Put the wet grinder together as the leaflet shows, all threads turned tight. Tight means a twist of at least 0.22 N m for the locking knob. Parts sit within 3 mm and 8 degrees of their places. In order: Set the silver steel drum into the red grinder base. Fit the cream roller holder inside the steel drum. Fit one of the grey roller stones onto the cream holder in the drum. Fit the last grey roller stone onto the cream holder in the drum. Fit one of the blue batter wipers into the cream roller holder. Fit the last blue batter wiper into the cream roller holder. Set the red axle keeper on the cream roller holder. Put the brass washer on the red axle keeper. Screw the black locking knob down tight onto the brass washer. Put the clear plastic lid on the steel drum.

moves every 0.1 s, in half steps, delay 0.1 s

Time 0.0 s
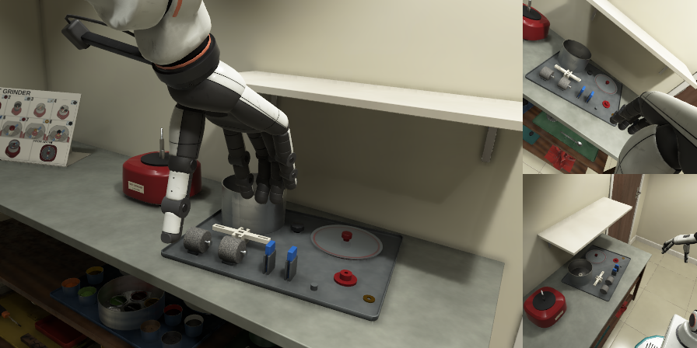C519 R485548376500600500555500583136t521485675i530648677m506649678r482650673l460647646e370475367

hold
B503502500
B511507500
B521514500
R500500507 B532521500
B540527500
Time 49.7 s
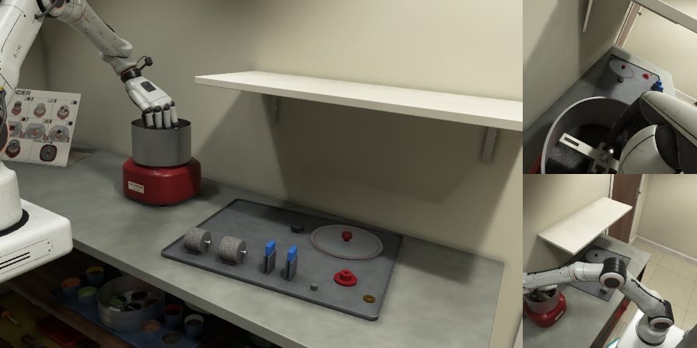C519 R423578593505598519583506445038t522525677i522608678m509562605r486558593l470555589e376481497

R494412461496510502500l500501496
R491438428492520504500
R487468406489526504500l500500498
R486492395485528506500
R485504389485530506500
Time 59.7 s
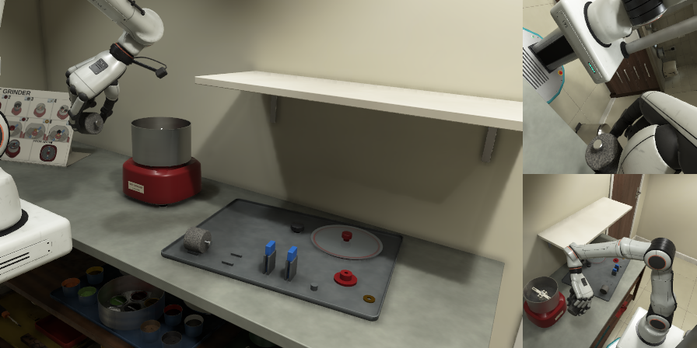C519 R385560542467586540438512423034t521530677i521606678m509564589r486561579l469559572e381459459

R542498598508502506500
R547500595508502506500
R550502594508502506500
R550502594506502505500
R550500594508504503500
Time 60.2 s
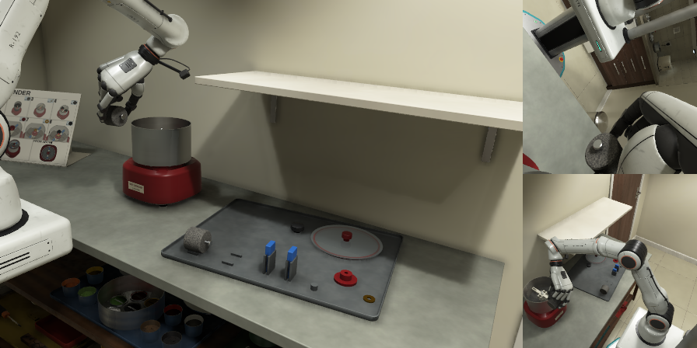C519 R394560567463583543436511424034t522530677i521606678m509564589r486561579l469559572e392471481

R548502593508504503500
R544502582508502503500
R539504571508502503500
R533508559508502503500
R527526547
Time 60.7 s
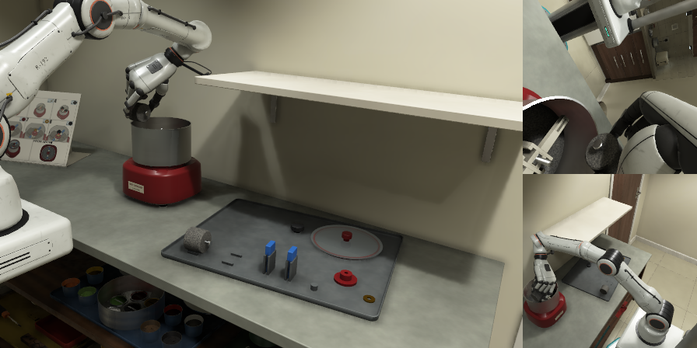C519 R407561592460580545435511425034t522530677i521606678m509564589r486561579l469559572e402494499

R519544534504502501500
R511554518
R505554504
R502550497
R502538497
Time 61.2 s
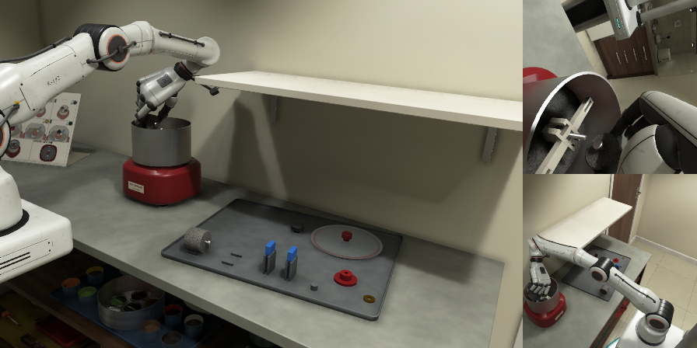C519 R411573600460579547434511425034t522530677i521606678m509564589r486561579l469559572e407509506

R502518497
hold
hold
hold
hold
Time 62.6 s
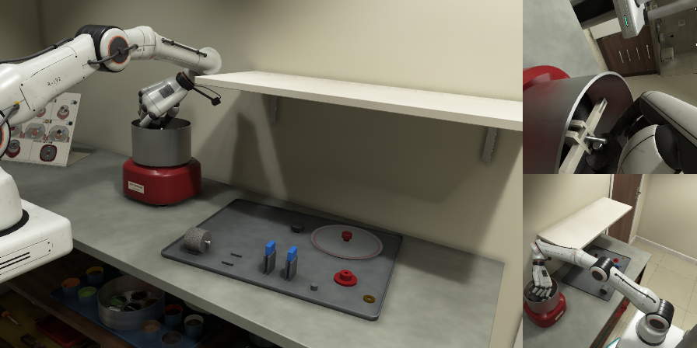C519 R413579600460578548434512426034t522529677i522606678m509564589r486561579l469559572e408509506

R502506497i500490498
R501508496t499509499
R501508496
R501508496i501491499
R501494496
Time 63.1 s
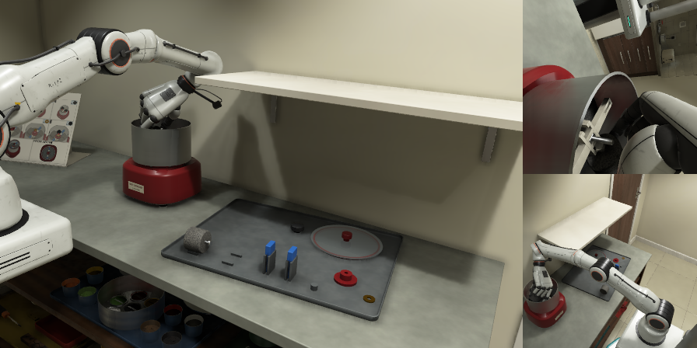C519 R413582600459577548435512425035t520529677i521606678m509564589r486561579l469559572e408511507

Rt501510498
hold
Ri501490499
hold
hold
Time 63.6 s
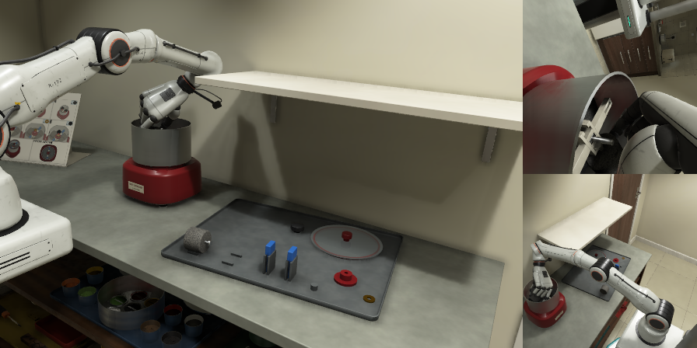C519 R413582600459577548435512425035t521529676i522606678m509564589r486561579l469559572e408511507

R501486496t501511498i501488498m500500501
R501480496t501517497i501482497r500500501
R501476496
R501480496t501518497i502481497r500501500
R500486497
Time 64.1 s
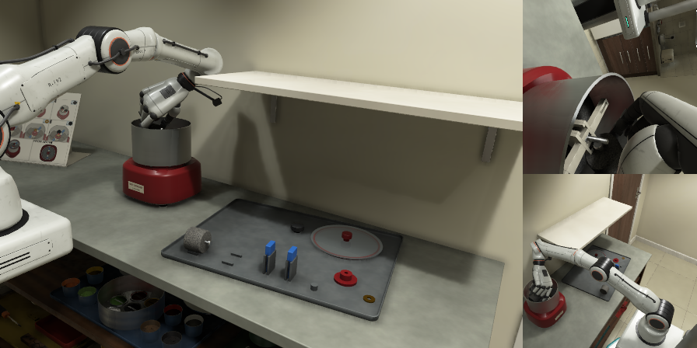C519 R413579600459577548435512425034t522530676i521606678m509564589r486561580l469559572e408510506

hold
hold
hold
Rt500516497i501483497m500500499
R501500496500502500500t500514497i501485497
R500504497500504500500t500512498i501486498
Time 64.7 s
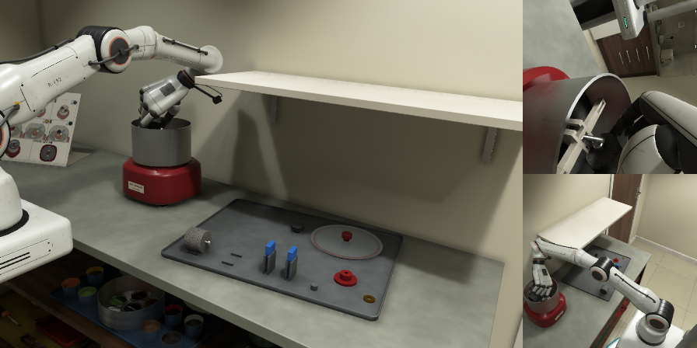C519 R413578600459577548435512425034t522530677i522606678m509564589r486561580l469559572e408510506

R500506497t499511498i501487498
R501506496500502500500t499511498i501488498
R501506496t499510498i501489498
R501506496
R501506496i501490498
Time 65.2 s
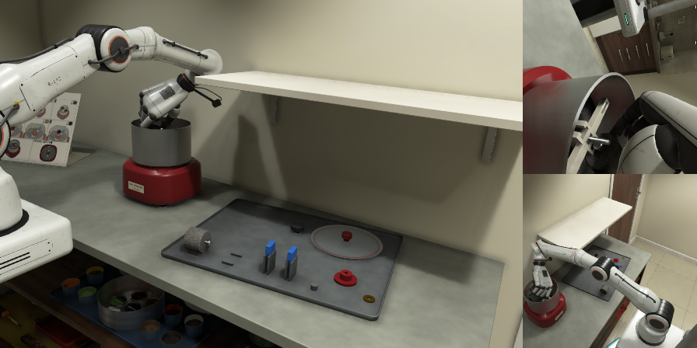C519 R413580600460578549433512427035t522529677i522606678m509564589r486561580l469559572e408509506

R501506496t499510499
R501508496
R502508497
R502508497t502509499
R502506497
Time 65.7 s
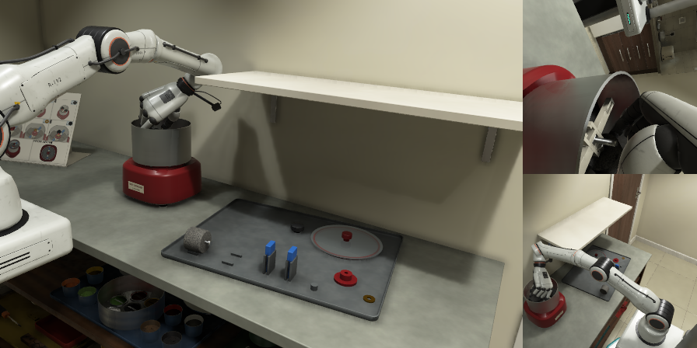C519 R413583600460578549433512427035t521529677i522606678m509564589r486561580l469559572e408510506

R501506496
R501506496i500490499
R502508494
R504508495
R502506497
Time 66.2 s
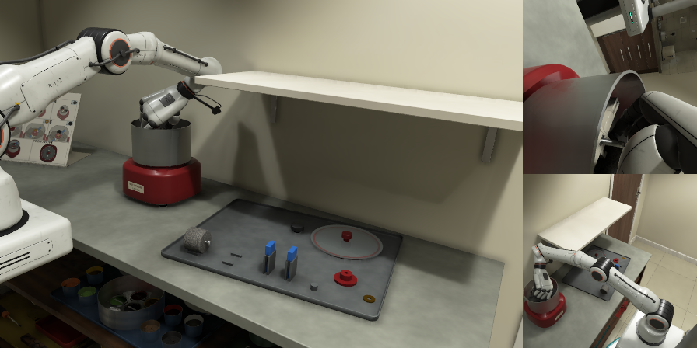C519 R413586600460578549433512427035t522529677i521606678m509564589r486561580l469559572e408511506

R501506496500498500500
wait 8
Rt500506499i501494499
Rt500501500i500499500
Rt500499500i500501500
Rt500498500i500501500
Rt500498500i500502500
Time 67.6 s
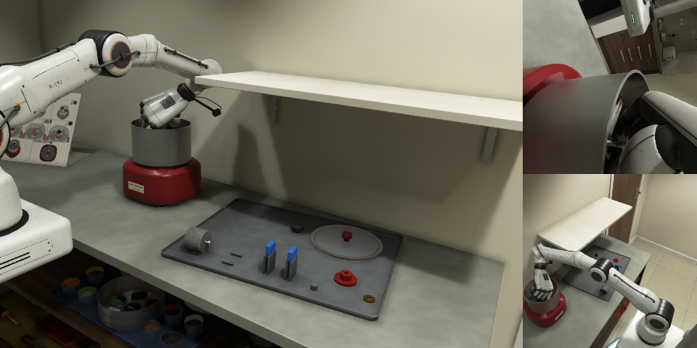C519 R413588600459578548434512426037t521528677i521607678m509564589r486561580l469559572e408512507

Rt500497500i500502500
Ri500503500
hold
hold
Rt500498500i500499500m500498506r500497504l501498504
R500492497t500499500m500497510r500498504l500498504
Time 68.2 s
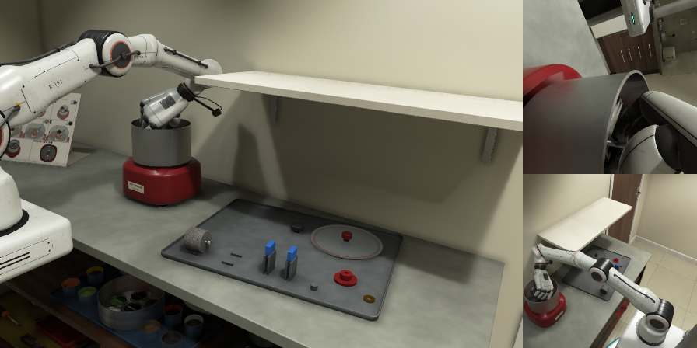C519 R413588600460578548434511426042t521525677i521611678m509564589r486561580l469559572e408512507

R500470497m500498512r500497509l501497508
R500442497m500500509l500499505
R500416497r500499506l500500504
R496406492m500500503l501500502
R485406476498500499500m500500502r500500503l501500502
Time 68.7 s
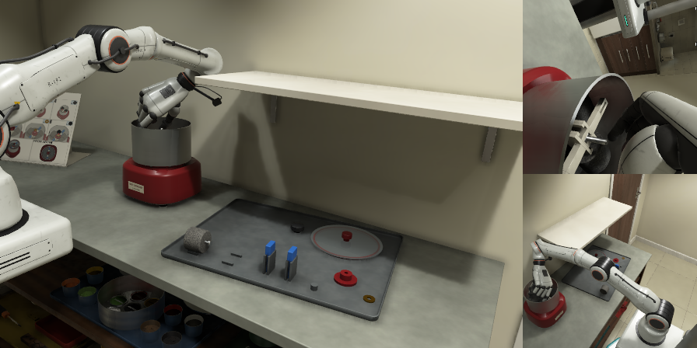C519 R413577600460578549434512426041t521524677i521610678m509562603r486558589l469556580e408509506

R474424458m500500502r500500503l501500502
R466456442500498497500l500500502
R460488433
R454502424497498498500l500499501
R450506416497498498500l501499501
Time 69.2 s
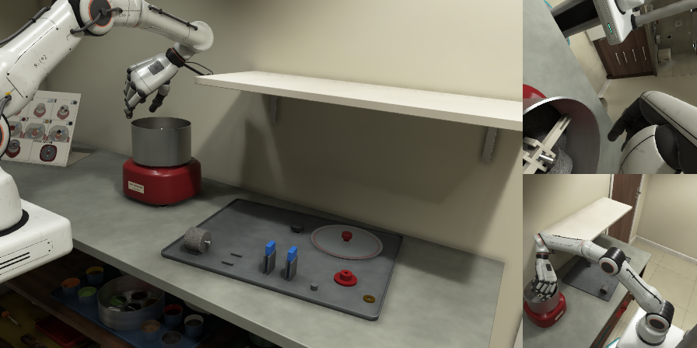C519 R406561589461578549434513426041t521524677i521610678m509562605r486558593l469556583e401487495

R445508410497498498500
R443510406495498496500
R447510404495498496500
R451512401495498496500
R462518397
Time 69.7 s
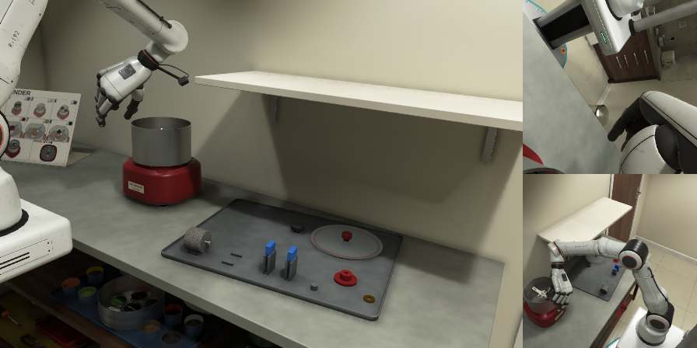C519 R392564566464580548434515426041t521524677i521610678m509562605r486558593l470555584e390468476

R476524398496498499500
R493532398493498500500
R511536401
R527542406493498502500
R541546411492500504500
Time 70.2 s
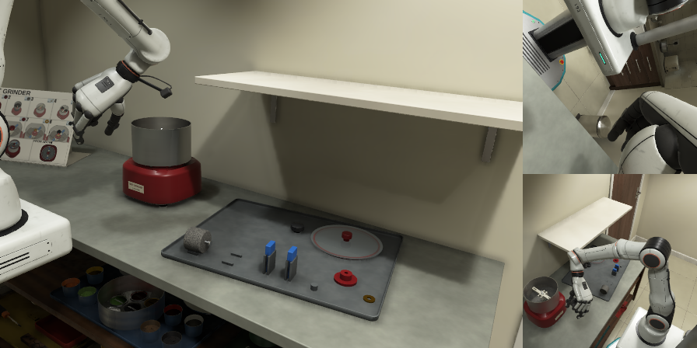C519 R388571539466582546435515426041t521524677i521610678m509562605r486558593l470555584e383459459

R553550418
R560550425493500502500
R565550429492500504500
R572550434493500502500
R577548440493500502500
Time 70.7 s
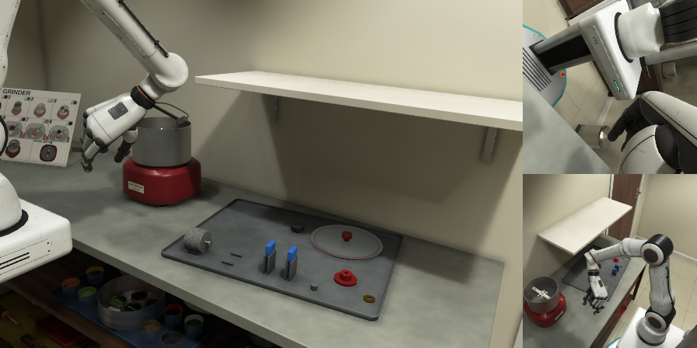C519 R402583518462582543434509425041t521524677i521610678m509562605r486558593l470555584e390460458

R582548446493500502500
R586548451493502502500
R591546455495500504500
R591544461496500502500
R595542463496498502500
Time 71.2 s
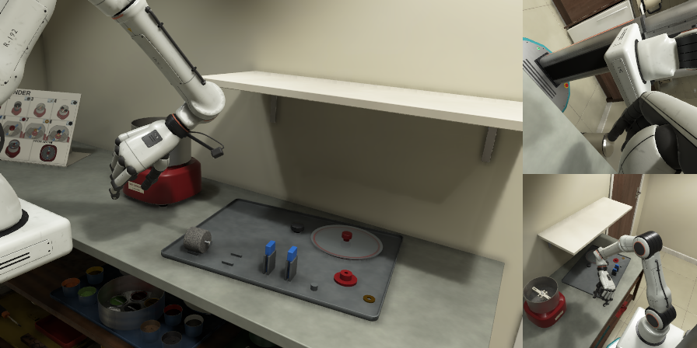C519 R424596504459582540433503425041t521524677i521610678m509562605r486558593l470555584e408469462

R597538467495498504500
R599534471495496504500
R601528475498494503500
R601522481498492503500
R591516485499492502500
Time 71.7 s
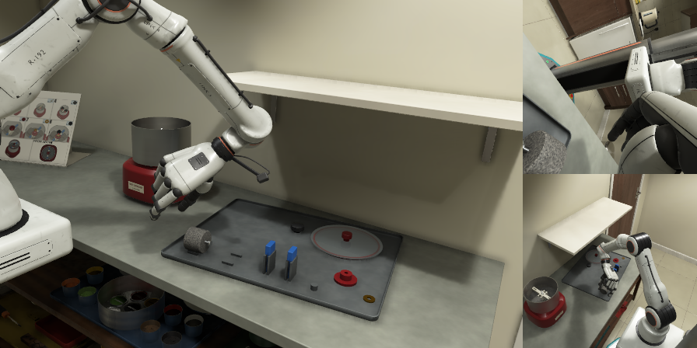C519 R450605495453581536436497423041t521524677i521610678m509562605r486558593l470555584e427484465

R567512490500492500500
R542508494500496500500
R520504497
hold
hold
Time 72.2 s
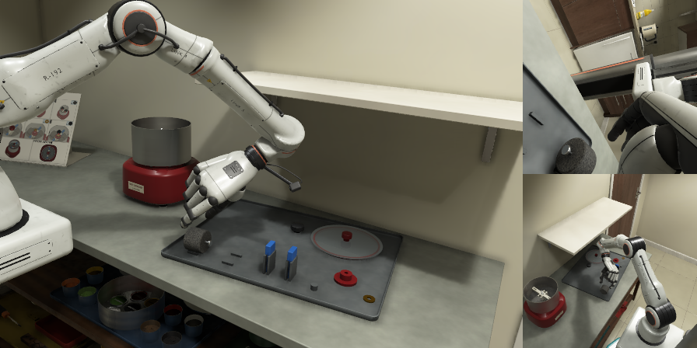C519 R466607493449579533440494420041t521524677i521610678m509562605r486558593l470555584e437496466

hold
hold
hold
R497500500500498500500
hold
hold
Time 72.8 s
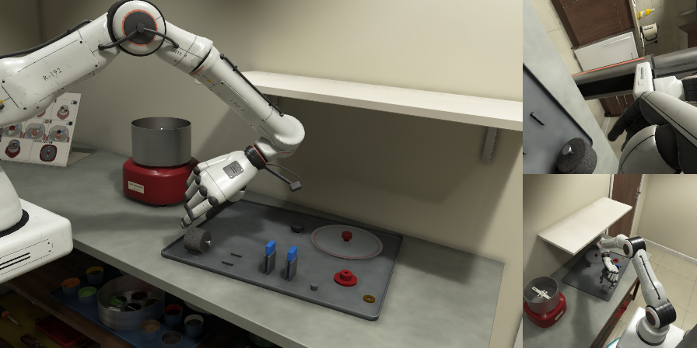C519 R466607493449580533440495420041t521524677i521610678m509562605r486558593l470555584e437496466

hold
R498514503t500496500i500504500
R497530508t500495500
R497538508
R498536506
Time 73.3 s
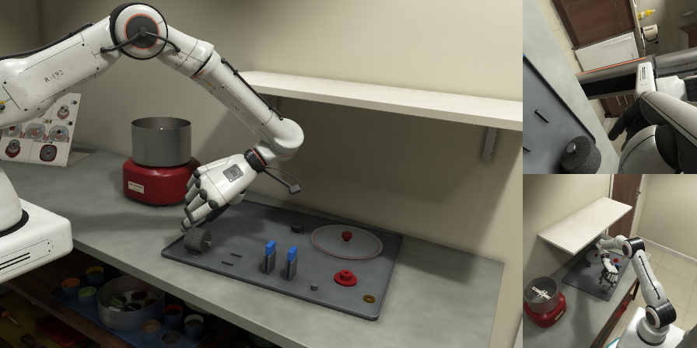C519 R465611494449580532441495420045t521521677i521613678m509562605r486558593l470555584e438499467

R498532503
R497530500
R498528499
R498524499
R500514500
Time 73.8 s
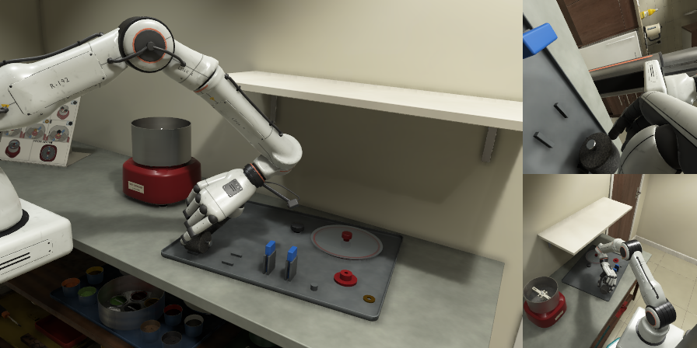C519 R465620495449580532441494420047t521519677i521614678m509562605r486558593l470555584e440504469

hold
R498498499
hold
hold
hold
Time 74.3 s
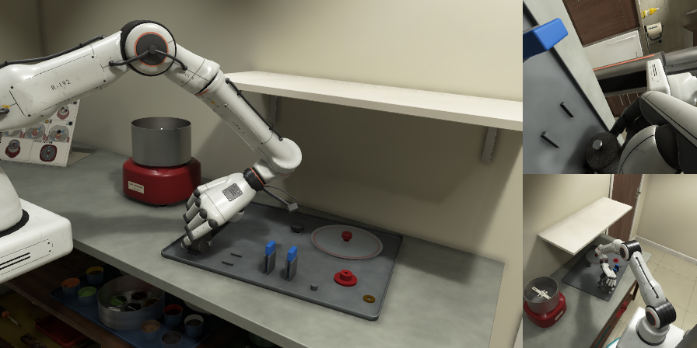C519 R465622495449580532441495420047t521519677i521614678m509562605r486558593l470555584e441505469

Rt500508500i500494500
Rt500513500i500489500
Rt500513500i500487500
Rt501501499i501498499
Rt501505499i502494499m500500497r500500497l500501498
Rt501512497i502488497m500500495r500500496l501500496
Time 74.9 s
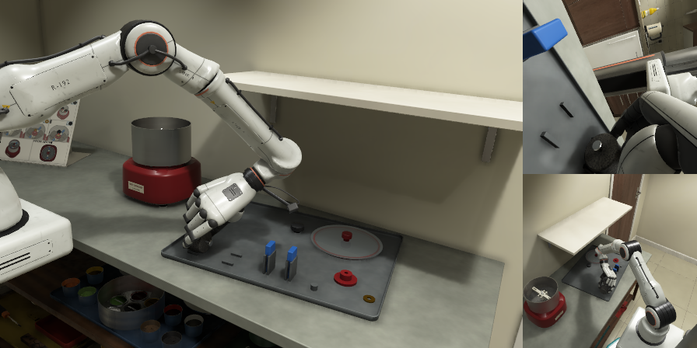C519 R465622495449580532441495420036t521527677i521607678m509562605r486558593l470555584e441505469

Rt501515497i502485497r500500496l501501496
Rt501518497i501482497m500500495r500500496l501501496
Rt501517497m500500496r500500496l501501496
Rm500500496r500500496
R497486498m500500496r499501496l500501497
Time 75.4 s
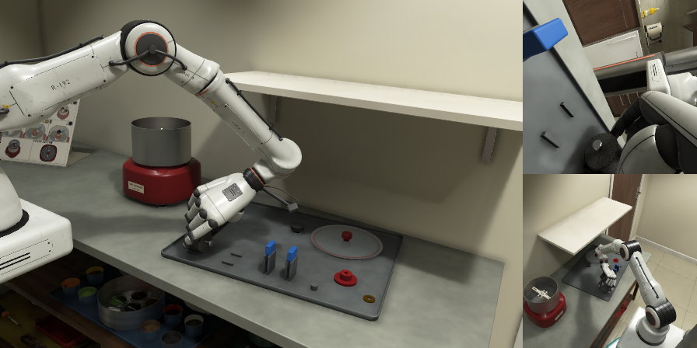C519 R465622495449580532441495420033t522529676i521606678m509562597r486557587l470557578e441505469

R494462498m500500496r499501496l500501497
R479442495504490495500m500500496r499501496l500501497
R454432485508472493500m500501496r500501497l500501497
R427434478512458491500
R415444474513452490500t499517497m500502498r500502498
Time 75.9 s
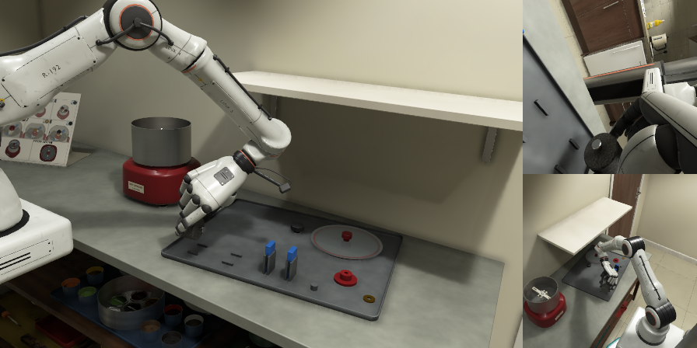C519 R459611493448580529452501412034t523529676i521605678m509562591r486559581l469559573e434494468

R408448477513448490500
R407446484512444491500
R414440496512440491500
R422438512510440493500
R433434530506440495500
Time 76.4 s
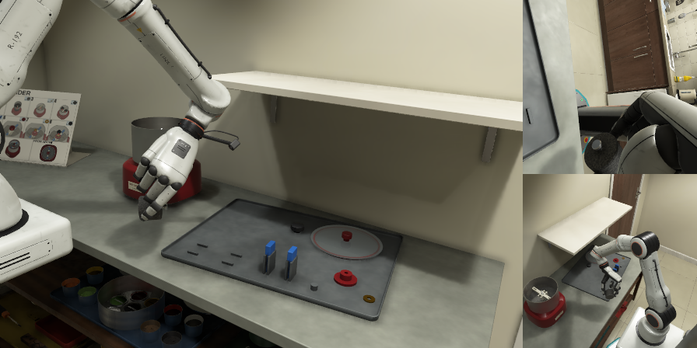C519 R435597489446583513501516401034t522529676i521606678m509564589r486560580l469559573e407469464

R441432549505440496500
R451430563504440498500
R461430573502442497500
R468432583501442498500
R473436587501444498500
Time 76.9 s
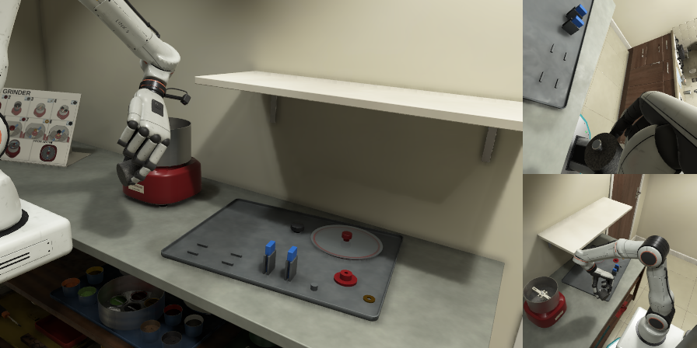C519 R422578503451586487554518418034t522529676i521606678m509564589r486560580l469559573e386461461

R478440591500446500500
R484444593498446499500
R491450596498448499500
R495452598497448500500
R499456599497448500500
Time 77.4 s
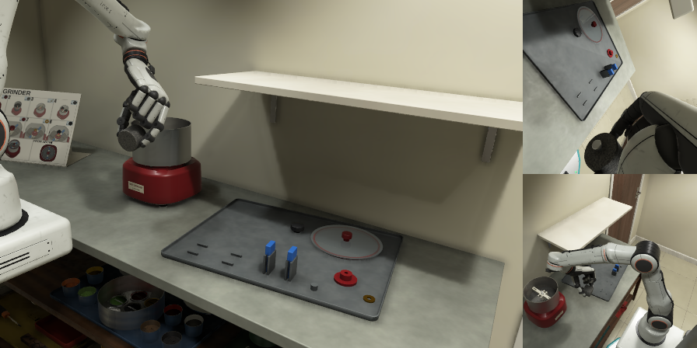C519 R418564528466586462588515455034t522529676i521606678m509564589r486560580l469559572e380463469

R502460601497450500500
R506466599497448498500
R511474600497444498500
R513484600495444496500
R519492599496442495500
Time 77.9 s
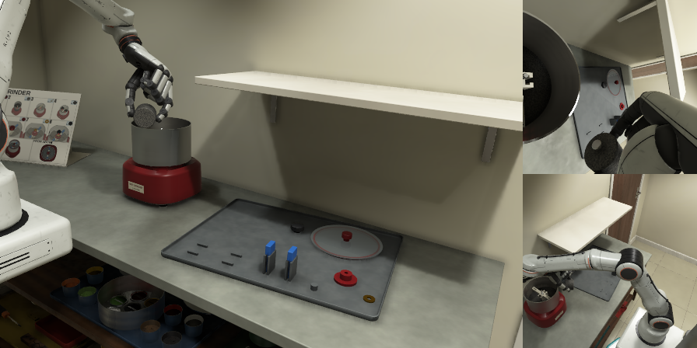C519 R420555555491583445599513503034t522529676i521606678m509564589r486560580l469559572e377470483

R524504592498440493500
R525514583498440493500
R528524580498442493500
R530528577499442492500
R528534563500452493500
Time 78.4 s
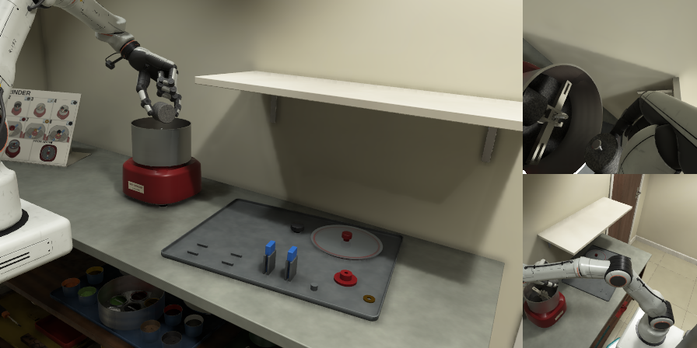C519 R428558579527578444584510554034t522529676i521606678m509564589r486560580l469559572e375477493

R520544540502466494500
R513556520502480497500
R508560506
R506556499
R504550495
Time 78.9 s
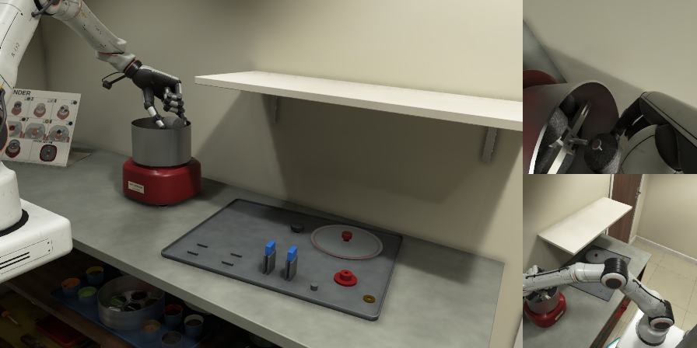C519 R432572588542576450570508571034t522529676i521606678m509564589r486560580l469559572e375481497

R504532495
hold
R498506499t505516498m500500499r499501499l500501500
hold
hold
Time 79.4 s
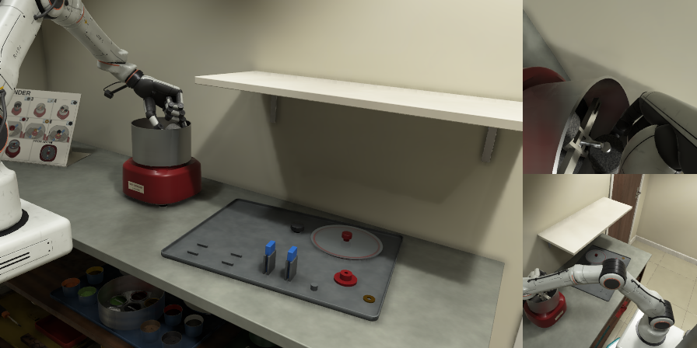C519 R433578588542576451570508571034t518529676i521605678m509564589r486560580l469559572e375482498

R496502499502498501500t506514498i502486498
R494506498t506512498i502488498
R492510497503496502500t506511498i502489498
R493510500502496504500t506510499i502490499
R494508498500496503500i501491499
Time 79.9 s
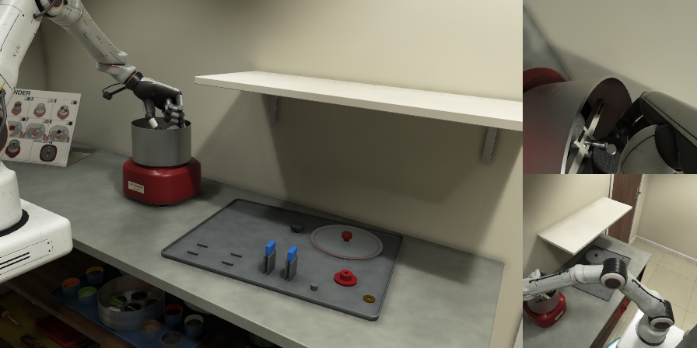C519 R432580588542577453568507573034t519529676i521605678m509564589r485561579l469560572e375481497

R497510498t504509499i501492499
R498510496t501510499i501491499
R500510497
R500510497t500508499
R501506498
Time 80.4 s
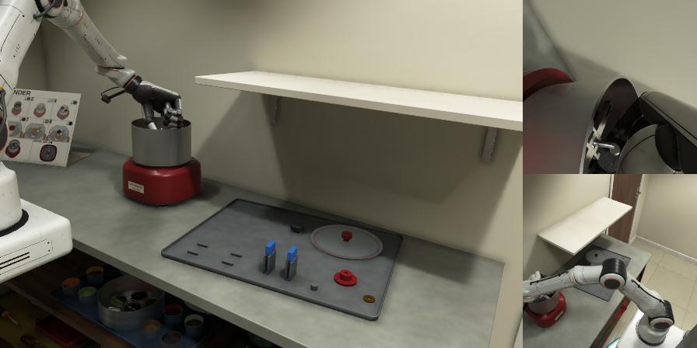C519 R432583588542578453567508574030t523532677i522603678m509564589r485561579l469560572e375482498

R501506496
R501508496502502501500
R500508497
R500508497500504500500
R500506497
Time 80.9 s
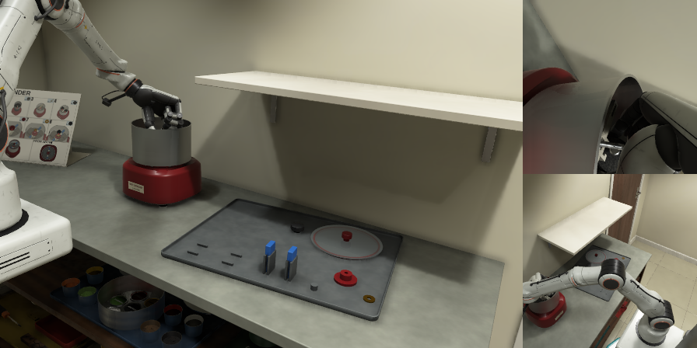C519 R432586588541578453568508573030t523532677i522603678m509564589r485561579l469560572e375483499

R500506497500502500500
R501496496
R502494497
hold
hold
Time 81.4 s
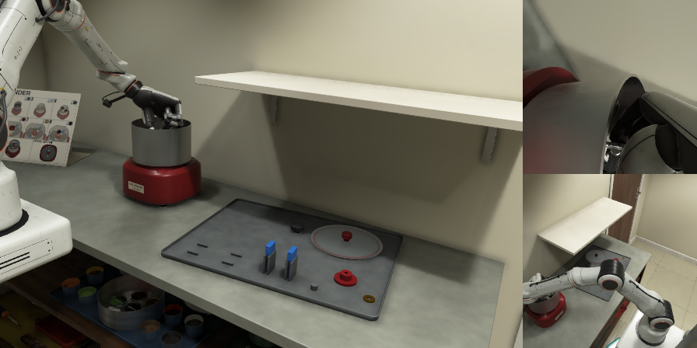C519 R432587588541578452569508572030t523532677i522602678m509564589r485561579l469560572e375484500

hold
hold
hold
R502500497501502498500
R504504495501504498500
R504506495
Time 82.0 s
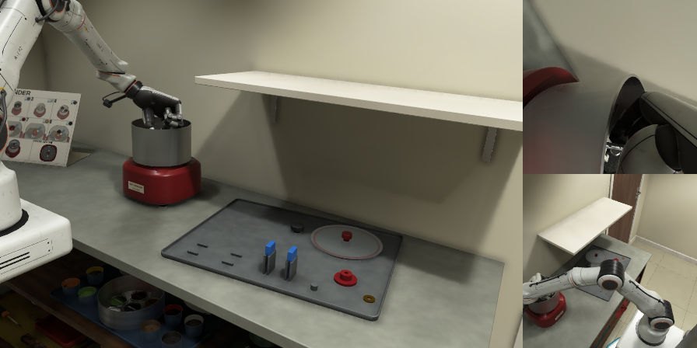C519 R432587588541578453569507572030t523532677i522602678m509564589r485561579l469560572e375484500

R500496497500500500500
hold
hold
Rt498508499
hold
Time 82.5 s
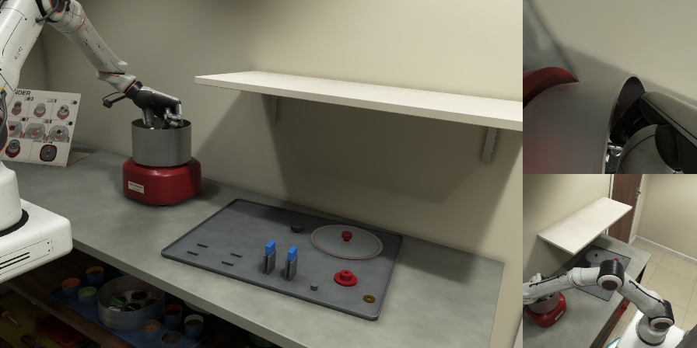C519 R432587588541578452570507572030t523532677i522602678m509564589r485561579l469560572e375484500

hold
R502484497t499510498i501491499m500500501
R502472497t499516496i501485497l501499500
R502466497t499517496i501484497
R502468497t499518496i501482496
